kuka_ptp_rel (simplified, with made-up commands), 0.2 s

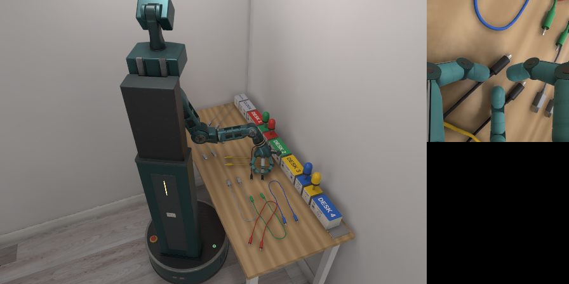R joints 77 15 81 -19 -65 152, 62 -443 18, -60 -4 -80, -45 84 30, 24, tips 0 -20 136, 18 10 136, -18 10 136. Torso joints 678. Base. Camera -1107 -418 1287, 73 14 -67, 15 -99 -4

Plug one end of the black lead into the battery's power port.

PTP_REL {A1 0.58, A2 0.21, A3 -1.11, A4 0.17, A5 1.04, A6 -0.28}
GRIP(24.2)
